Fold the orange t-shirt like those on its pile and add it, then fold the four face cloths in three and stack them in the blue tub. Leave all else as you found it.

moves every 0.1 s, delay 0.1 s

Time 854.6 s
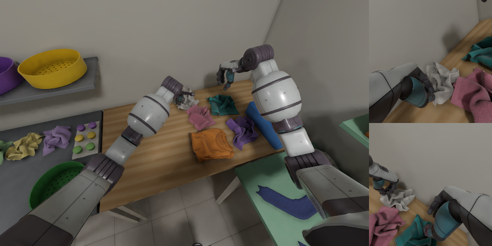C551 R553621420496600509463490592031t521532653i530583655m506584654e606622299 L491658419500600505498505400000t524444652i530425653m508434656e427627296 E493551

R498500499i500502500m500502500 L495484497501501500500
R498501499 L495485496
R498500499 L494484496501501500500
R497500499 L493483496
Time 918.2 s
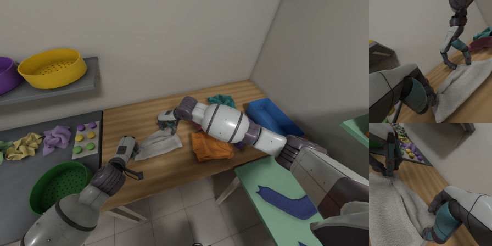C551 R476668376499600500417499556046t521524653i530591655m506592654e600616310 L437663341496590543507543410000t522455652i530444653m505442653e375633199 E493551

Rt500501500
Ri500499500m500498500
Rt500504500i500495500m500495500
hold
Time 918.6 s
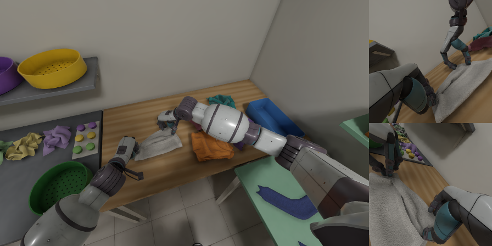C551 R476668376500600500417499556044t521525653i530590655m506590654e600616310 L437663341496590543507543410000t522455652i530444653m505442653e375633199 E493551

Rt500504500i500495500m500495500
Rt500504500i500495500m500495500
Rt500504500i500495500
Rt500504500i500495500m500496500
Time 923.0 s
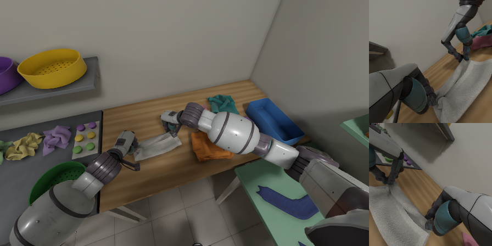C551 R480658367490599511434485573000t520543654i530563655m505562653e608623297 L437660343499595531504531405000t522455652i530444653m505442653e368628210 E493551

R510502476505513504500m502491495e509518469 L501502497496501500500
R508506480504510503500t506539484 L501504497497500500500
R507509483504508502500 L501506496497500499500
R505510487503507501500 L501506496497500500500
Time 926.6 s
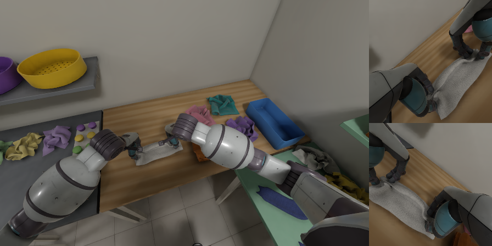C551 R487664347506599487459515590018t521541653i530581654m506579654e601631292 L441665333501599485508485401025t521465653i530420655m506419655e369629228 E493551

R507500475496500498500 L509500476497500500500
R507500479 L507498480497500500500
R505497485 L505496485498501500500
R504495490500500500500 L503494490500502500500
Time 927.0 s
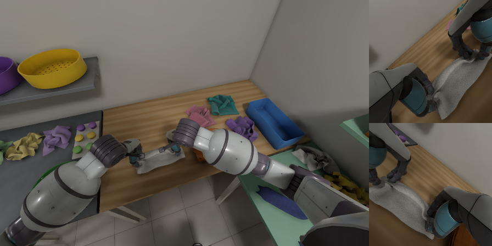C551 R490663338508598483459518589018t521541653i530581654m506579654e603632288 L444664324501598481507481402025t521465653i530420655m506419655e369629225 E493551

R502490494501500501500 L502490494502502500500e493493497
R502487495502500501500 L501487495502502500500
R501485497 L500486496502502500500
R501488498501500500500 L500488497502502500500
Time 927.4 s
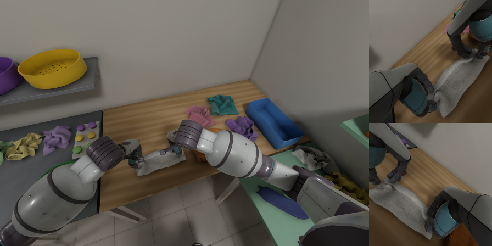C551 R491659336507599486459516590018t521541653i530581654m506578654e605632288 L444659322500599484504484401025t521465653i530420655m506419655e366626224 E493551

R500492499t500495501m500502500 L500492499
Rt500494501
hold
hold
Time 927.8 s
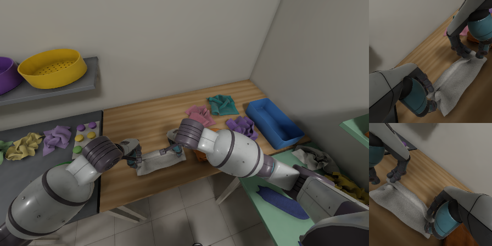C551 R491657336507599486459515590024t521536653i530581654m506580654e605631288 L444657322500599485503485401025t521465653i530420655m506419655e366626224 E493551

hold
hold
hold
L500499501
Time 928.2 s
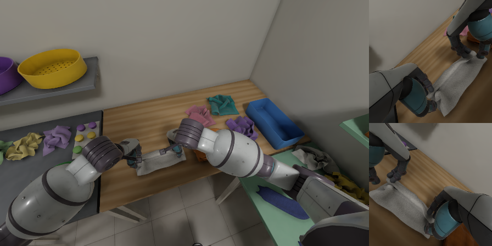C551 R491657336507599486459515590024t521535654i530581654m506580655e605631288 L444657322500599485503485401025t521465653i530420655m506419655e366626224 E493551

hold
hold
hold
R500498502500500501500t500497500i500503500m500503500 L501500500500503500500t500503500i500497500m500498500
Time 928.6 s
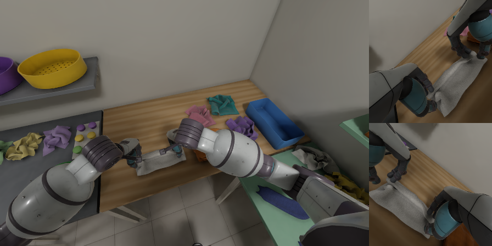C551 R491657336507599486459515590024t521535654i530581654m506580655e605631288 L444657322500599485503485401025t521465653i530420655m506419655e366626224 E493551

R500496503500500502500t500494500i500506500m500507500 L501500500501506499500t500506500i500494500m500494500
R500495504501499502500t500491500i500509500m500509500 L500500500501507499500i500494500
R501495504501499502500 L500500500501507499500
R501495505501499503500 L501500500501508499500
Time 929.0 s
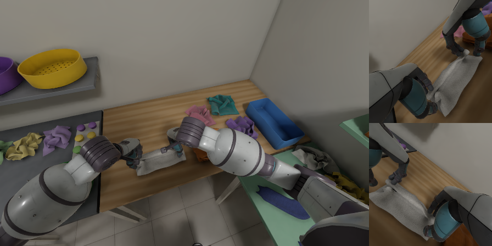C551 R491655337504599487458513590041t521527654i530589654m506589655e606631289 L444657322500599487494487401037t521470653i530414655m506413655e363623224 E493551

R501494505500499503500 L501500500502509499500
R501493506500499503500 L501501501502510499500
R501492507501499503500 L501501501502512499500
R501493507501499504500 L501501501502513499500
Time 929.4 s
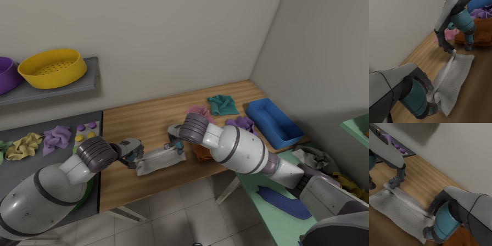C551 R491652340500599488456511589043t521526654i530590654m506590655e608630289 L445657322499599489479489403037t521471653i530413655m506413655e359620223 E493551

R501491508500499505500 L501500500502514499500
R502490509500499505500 L502500500502515499500
R502490511501498505500e509493503 L501501501503516499500
R502490512501498505500 L501501501503516498500
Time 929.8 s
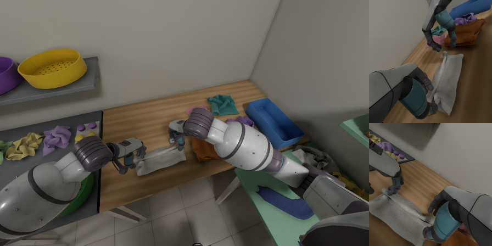C551 R491648344493599489453507588043t521526654i530590654m506590655e611627289 L446657323498600493458493410037t521471653i530413655m506413655e355614223 E493551

R502489512501499505500 L501501500503517498500
R502488512501499505500 L501501501503518498500
R503488512501498506500 L500502501503519498500
R503488513501498506500 L501502500503518498500
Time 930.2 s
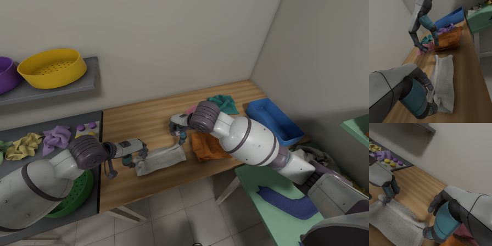C551 R492643349486598490451502587043t521526654i530590654m506590655e614625289 L446658323499600498435498424037t521471653i530413655m506413655e350607224 E493551

R503488514500498507500 L501502500502515498500
R502488514499497507500 L501502501501512498500
R503489515499497507500 L500502501501509498500
R503490515499497507500 L500503501501508498500
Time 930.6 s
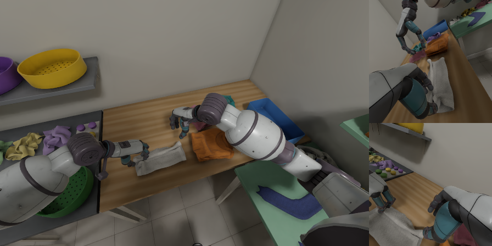C551 R492637355477597488447498585043t521526654i530590654m506590655e617622290 L447659323501600501422502437037t521471653i530413655m506413655e347603225 E493551

R504490514499498507500 L500504500501507498500
R503490512499498507500 L500504500501506498500
R503491511499498506500 L500504500501506499500
R502492511499498505500 L500503500501506499500
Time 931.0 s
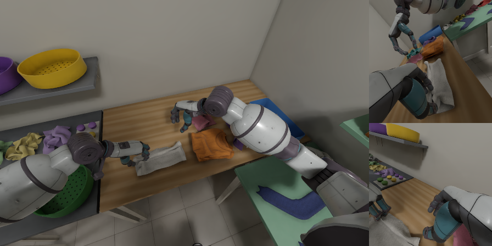C551 R493633360469594486445494583043t521526654i530590654m506590655e619621290 L447660323504600503416505445037t521471653i530413655m506413655e347602226 E493551

R502493511499498505500 L500503500501506499500
R502494510499498505500 L500503500500505499500
R503494508499499504500 L500503501500504499500
R502495507499499503500 L501502500500503499500
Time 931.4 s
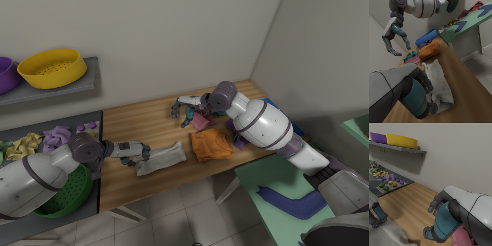C551 R494630364463592483443492582043t521526654i530590654m506590655e620619291 L447661323506600503413507452037t521471653i530413655m506413655e347602227 E493551

R502496507499499503500 L500502500501503499500
R501496506500499503500 L500502500501503499500
R502496506500499503500 L500502500500503499500
L500501500
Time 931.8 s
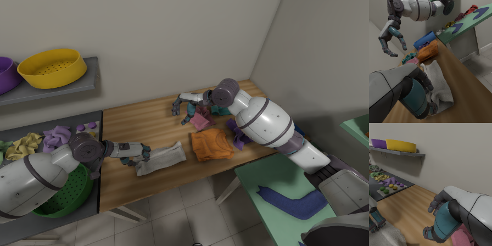C551 R495628367460590482442490581043t521526654i530590654m506590655e620619291 L447662323507600504411508456037t521471653i530413655m506413655e347602227 E493551

L500501501500501500500
hold
L500500500
hold
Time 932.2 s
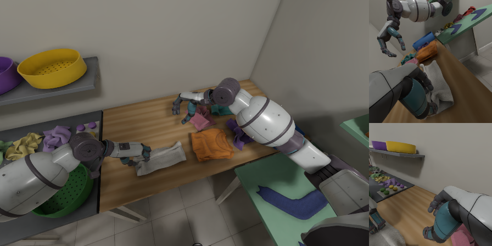C551 R495628367459590482442490581043t521526654i530590654m506590655e620619291 L447662324507600504410508457037t521471653i530413655m506413655e347602227 E493551

L500502500
L500506500
L500509500
L501510500
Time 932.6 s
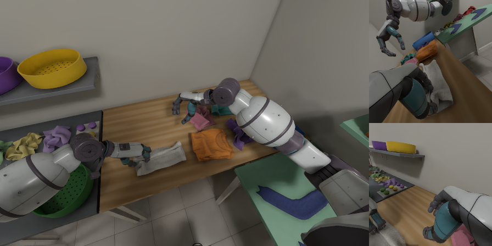C551 R495628367459590482442490581043t521526654i530590654m506590655e620619291 L447664324507600504410508457037t521471653i530413655m506413655e347603227 E493551

L501509501
L500508501
hold
hold
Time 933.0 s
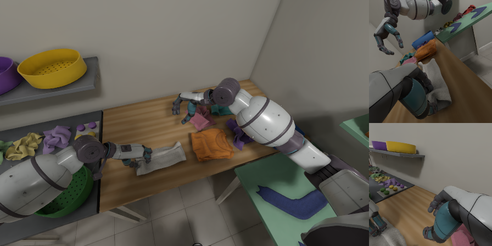C551 R495628367459590482442490581043t521526654i530590654m506590655e620619291 L448667324508600504410509457037t521471653i530413655m506413654e348604227 E493551

hold
hold
Lt500498500i500502500m500501500
Lt500494500i500505500m500505500
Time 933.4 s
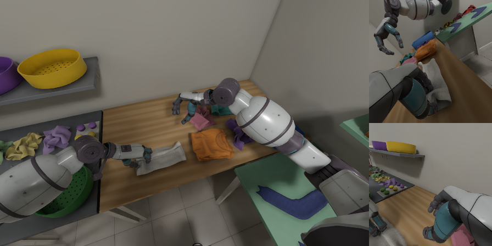C551 R495628367459590482442490581043t521526654i530590654m506590655e620619291 L448667324508600504410509457037t521470653i530414655m506413654e348604227 E493551

Li500506500
Lt500495500i500506500m500505500
Lt500496500i500506500m500505500
Lt500496500i500506500m500505500
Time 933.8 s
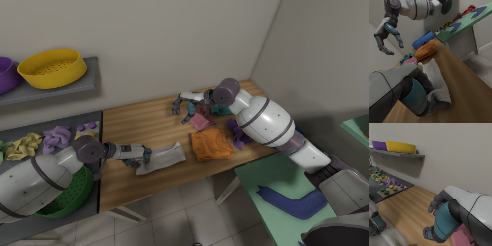C551 R495628367459590482442490581043t521526654i530590654m506590655e620619291 L448667324508600504410509457025t521464653i530421655m506417654e348604227 E493551

Lt500496500i500506500m500505500
Lt500495500i500506500m500505500
Lt500495500i500507500m500505500
Lt500495500i500507500m500501500
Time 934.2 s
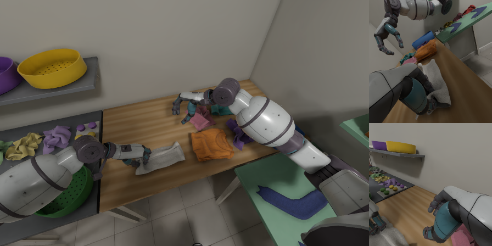C551 R495628367459590482442490581043t521526654i530590654m506590655e620619291 L448667324508600504410509457015t522460654i530428655m506422655e348604227 E493551

Lt500494500i500508500m500499500
Lt500493499i500508499
Lt500492499i500509498
Lt501487496i499512496m500504499
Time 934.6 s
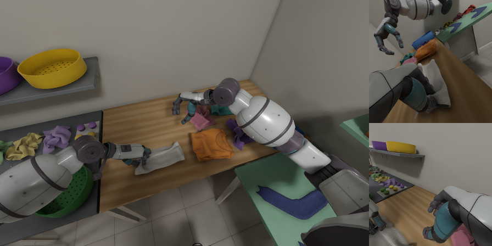C551 R495628367459590482442490581043t521526654i530590654m506590655e620619291 L448667324508600504410509457011t522458654i530432656m506421654e348604227 E493551

Lt502475490i499520492m500508497
Lt504463484i498527488m501513496
Lt504464484i498527488
Li497526488
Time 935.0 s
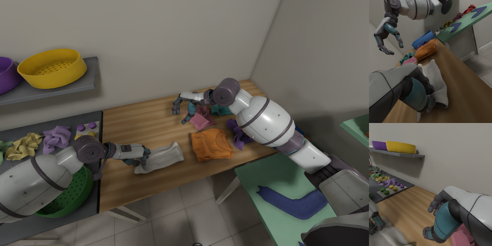C551 R495628367459590482442490581043t521526654i530590654m506590655e620619291 L448667324508600504410509457002t522454653i531434656m506430652e348604227 E493551

Lt504464484i498527487
Li498528487
Lm500505498
hold
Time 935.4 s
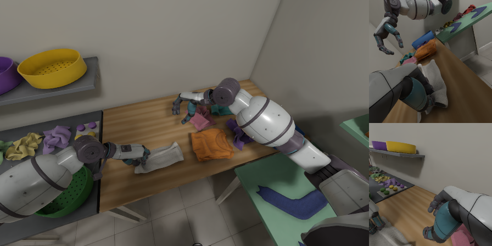C551 R495628367459590482442490581043t521526654i530590654m506590655e620619291 L447667324508600504410509457002t522454653i531434656m506431652e348604227 E493551

Lt504464484
hold
hold
hold
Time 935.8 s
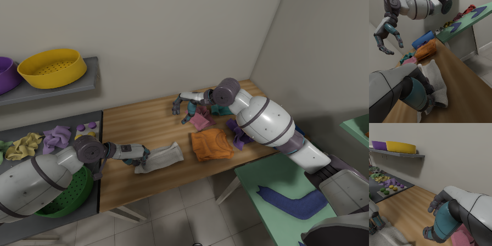C551 R495628367459590482442490581043t521526654i530590654m506590655e620619291 L447667324508600504410509457001t522454653i531434656m506431652e348604227 E493551

hold
hold
L499494500500498500500
L499486501500496500500
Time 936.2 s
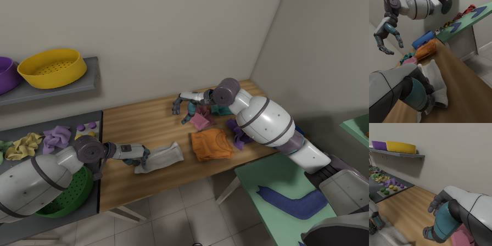C551 R495628367459590482442490581043t521526654i530590654m506590655e620619291 L447666324508600504411509456001t522454653i531434656m506431652e348603227 E493551

L498480502500495500500
L499477502501495499500
R500500500 L499474503501494499500
L499471504500493499500
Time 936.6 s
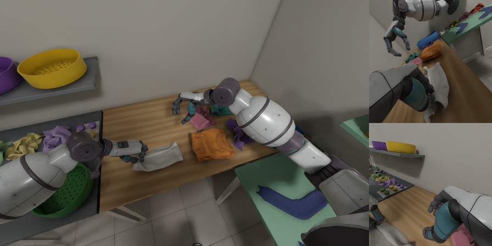C551 R495628367459590482442490581043t521526654i530590654m506590655e621619291 L447657325508600505414510449000t522454653i531434656m506432651e346600226 E493551

L497466506501492498500
L497463507501492498500
L497461510502491497500t504464484
L497458513503489497500
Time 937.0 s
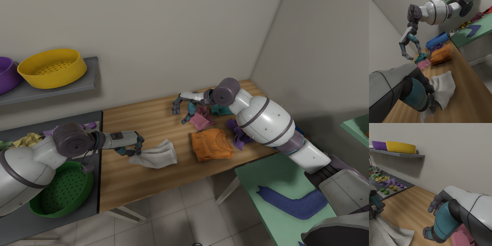C551 R495628367459590482442490581043t521526654i530590654m506590655e620619291 L446641328510599508422513439000t522453653i531434656m506432651e343596226 E493551

L497457517504488496500
L498456522504487496500m500504498
L498456526505487496500
L499455527505487496500
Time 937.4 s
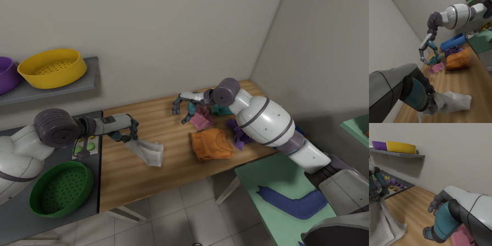C551 R495628367459590482442490581043t521526654i530590654m506590655e620619291 L445623337513598516435521427000t521453653i531434656m506432651e343595229 E493551

L499457525505488496500
L500459523504488496500
L499462521504489497500
L500464519504490498500
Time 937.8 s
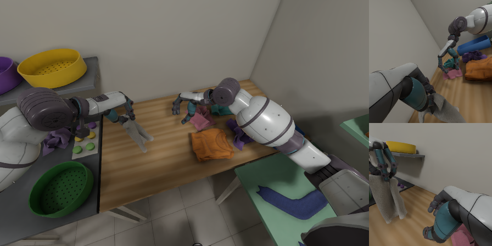C551 R495628367459590482442490581043t521526654i530590654m506590655e620619291 L444605348515596524450528418000t521453653i531434656m506431651e346598238 E493551

L500469516503492499500
L501472514503493499500
L501476512502493499500
L500479510502494499500
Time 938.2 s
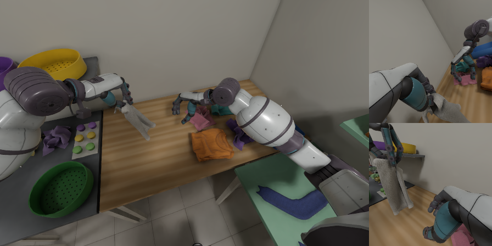C551 R495628367459590482442490581043t521526654i530590654m506590655e620619291 L444593354514595529460532414000t521452653i531434656m506431652e349600247 E493551

L500482509502495500500
L500484508502496500500
L501490504
L500497501501499500500
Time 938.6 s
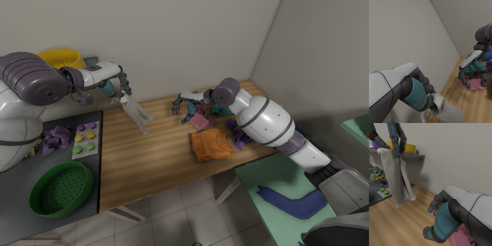C551 R495628367459590482442490581043t521526654i530590654m506590655e620619291 L444587357513594532465534413000t521452653i531434656m506431652e351600252 E493551

L500500500
hold
hold
hold
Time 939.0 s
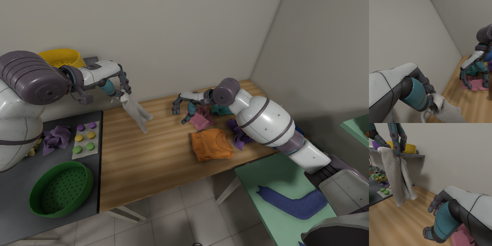C551 R495628367459590482442490581043t521526654i530590654m506590655e620619291 L444587358512594532466535413000t521452653i531434656m506431652e351600252 E493551

hold
hold
hold
hold
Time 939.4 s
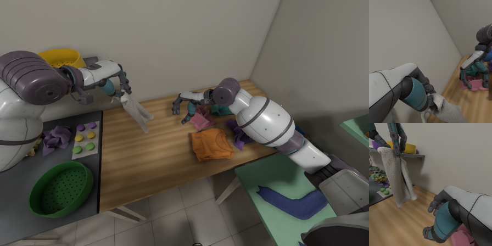C551 R495628367459590482442490581043t521526654i530590654m506590655e620619291 L444587358512594532466535413000t521452653i531434656m506431652e351600252 E493551

hold
hold
hold
hold
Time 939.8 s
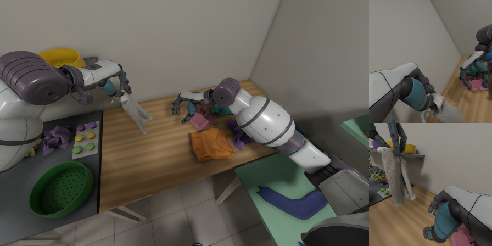C551 R495628367459590482442490581043t521526654i530590654m506590655e620619291 L444587358512594532466535413000t521452653i531434656m506431652e351600252 E493551

hold
hold
hold
hold
